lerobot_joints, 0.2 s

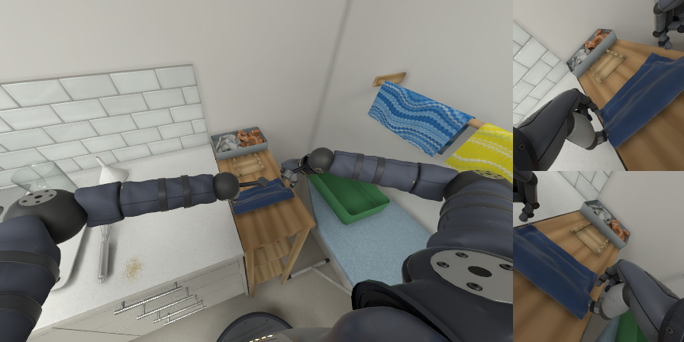R joints 51 69 -68 112 46 -52 45, 524 -305 968, 0 0 -100, 99 14 0, 17, tips 15 25 124, 16 70 125, 6 44 75, -10 40 66, -22 40 59. L joints 80 7 -103 93 41 -72 89, 524 -87 968, 0 -1 -100, -98 18 0, 17, tips 15 -24 124, 15 -69 125, 7 -43 75, -10 -40 66, -21 -39 59. Torso joints 798. Base. Head -20 46. Camera 126 -28 1511, 66 -24 -72, -34 -94 0
{"right_j1.pos": 51.0, "right_j2.pos": 68.5, "right_j3.pos": -68.4, "right_j4.pos": 111.7, "right_j5.pos": 46.4, "right_j6.pos": -51.7, "right_j7.pos": 44.7, "right_grip.pos": 18, "right_thumb_x.pos": 15.0, "right_thumb_y.pos": 24.5, "right_thumb_z.pos": 124.5, "right_index_x.pos": 15.6, "right_index_y.pos": 69.6, "right_index_z.pos": 125.5, "right_middle_x.pos": 6.3, "right_middle_y.pos": 43.6, "right_middle_z.pos": 74.5, "right_ring_x.pos": -9.9, "right_ring_y.pos": 40.2, "right_ring_z.pos": 65.7, "right_little_x.pos": -21.6, "right_little_y.pos": 39.5, "right_little_z.pos": 59.3, "left_j1.pos": 80.1, "left_j2.pos": 7.3, "left_j3.pos": -102.9, "left_j4.pos": 93.2, "left_j5.pos": 40.7, "left_j6.pos": -71.7, "left_j7.pos": 88.7, "left_grip.pos": 18, "left_thumb_x.pos": 14.9, "left_thumb_y.pos": -24.1, "left_thumb_z.pos": 124.2, "left_index_x.pos": 15.1, "left_index_y.pos": -69.4, "left_index_z.pos": 125.1, "left_middle_x.pos": 6.5, "left_middle_y.pos": -43.4, "left_middle_z.pos": 74.6, "left_ring_x.pos": -9.5, "left_ring_y.pos": -39.9, "left_ring_z.pos": 65.9, "left_little_x.pos": -21.4, "left_little_y.pos": -39.2, "left_little_z.pos": 59.5, "t1.pos": 798.2, "forward.pos": 0.0, "left.pos": 0.0, "turn_left.pos": 0.0, "pan.pos": -20.1, "tilt.pos": 45.7}

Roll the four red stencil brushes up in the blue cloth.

{"right_j1.pos": 50.7, "right_j2.pos": 68.4, "right_j3.pos": -68.5, "right_j4.pos": 111.8, "right_j5.pos": 45.7, "right_j6.pos": -51.8, "right_j7.pos": 45.6, "right_grip.pos": 18, "right_thumb_x.pos": 15.2, "right_thumb_y.pos": 24.5, "right_thumb_z.pos": 124.5, "right_index_x.pos": 15.5, "right_index_y.pos": 69.8, "right_index_z.pos": 125.4, "right_middle_x.pos": 6.3, "right_middle_y.pos": 43.6, "right_middle_z.pos": 74.6, "right_ring_x.pos": -9.9, "right_ring_y.pos": 40.1, "right_ring_z.pos": 65.8, "right_little_x.pos": -21.0, "right_little_y.pos": 39.5, "right_little_z.pos": 58.6, "left_j1.pos": 79.9, "left_j2.pos": 7.3, "left_j3.pos": -103.0, "left_j4.pos": 93.0, "left_j5.pos": 40.5, "left_j6.pos": -71.5, "left_j7.pos": 88.7, "left_grip.pos": 18, "left_thumb_x.pos": 15.0, "left_thumb_y.pos": -24.6, "left_thumb_z.pos": 124.1, "left_index_x.pos": 14.9, "left_index_y.pos": -69.5, "left_index_z.pos": 125.1, "left_middle_x.pos": 5.7, "left_middle_y.pos": -43.5, "left_middle_z.pos": 74.2, "left_ring_x.pos": -9.5, "left_ring_y.pos": -39.8, "left_ring_z.pos": 65.9, "left_little_x.pos": -21.2, "left_little_y.pos": -39.2, "left_little_z.pos": 60.0, "t1.pos": 798.2, "forward.pos": 0.0, "left.pos": 0.0, "turn_left.pos": 0.0, "pan.pos": -20.1, "tilt.pos": 45.7}
